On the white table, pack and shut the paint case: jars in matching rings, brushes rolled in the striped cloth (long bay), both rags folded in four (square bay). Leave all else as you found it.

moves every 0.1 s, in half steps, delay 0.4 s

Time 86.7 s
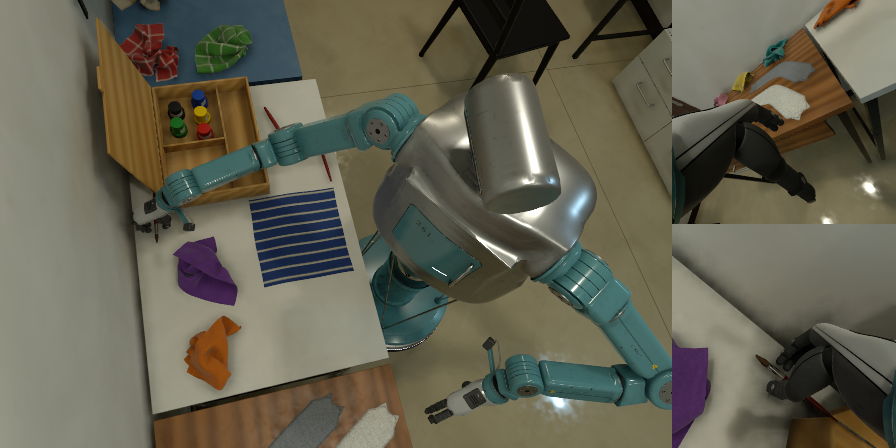C567 R415813370500600500402500483028t515525624i521568625m505568625e502761410 L605793262500600501584499555096t515512623i521394624m504394625e698735271

R502502501t500505500i500495500m500495500
Rt500505500i500495500
Rt500505500i500494500m500495500
Rt500505500i500495500m500495500
Rt500506500i500494500m500495500
Rt500506500i500494500m500495500
Rt500506500i500494500m500495500
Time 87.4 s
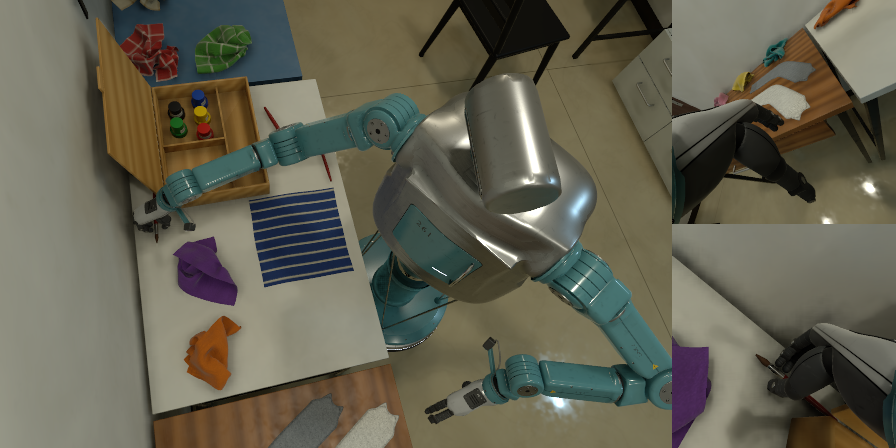C567 R415813370500600500402500483019t515529625i521562626m505563625e502761410 L605793262500600501584499555096t515512623i521394624m504394625e698735271

Rt500507500i500494500m500495500
R498502499t500503499i500498499m500495500
Rt500507497i500496498m500499499
R500502500t501512496i499494497m500498498
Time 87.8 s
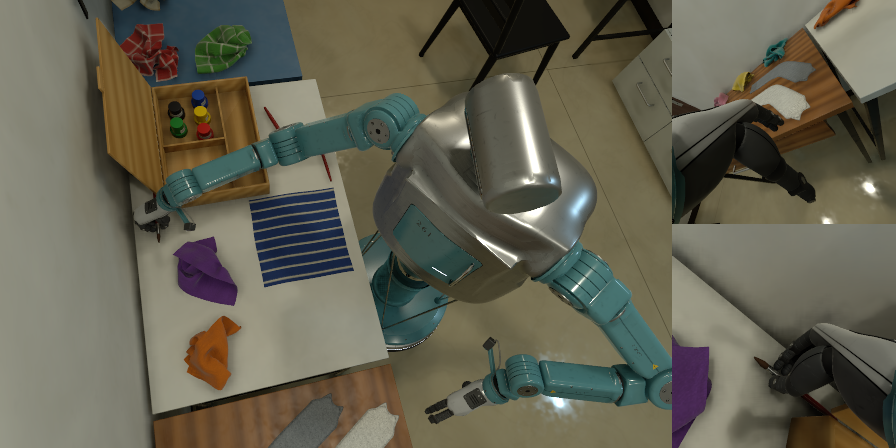C567 R415813370500600500402500483009t515533625i521556626m505558625e502761410 L605793262500600501584499555096t515512623i521394624m504394625e698735271

Rt502517494i499491496m500497497
hold
R500502500
Rt501514495
